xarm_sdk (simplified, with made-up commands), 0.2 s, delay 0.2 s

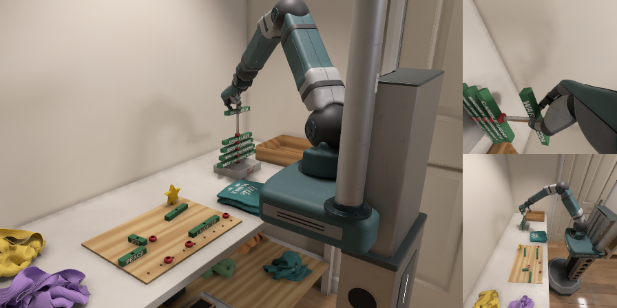R 630 -388 1025, 4 -52 -86, 100 -1 6, 7, tips 15 32 124, 16 62 125, 7 45 63. Base. Camera -283 837 1371, 57 -75 -33, -80 -61 0
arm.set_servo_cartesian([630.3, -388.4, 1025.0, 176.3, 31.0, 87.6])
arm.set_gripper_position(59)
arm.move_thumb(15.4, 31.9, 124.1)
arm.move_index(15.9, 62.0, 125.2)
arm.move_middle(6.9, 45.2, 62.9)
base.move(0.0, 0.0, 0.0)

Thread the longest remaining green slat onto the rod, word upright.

arm.set_servo_cartesian([630.8, -387.2, 952.7, 176.3, 31.0, 87.5])
arm.set_gripper_position(0)
arm.move_thumb(16.4, 41.8, 121.3)
arm.move_index(17.3, 52.3, 122.3)
arm.move_middle(6.9, 45.3, 63.0)
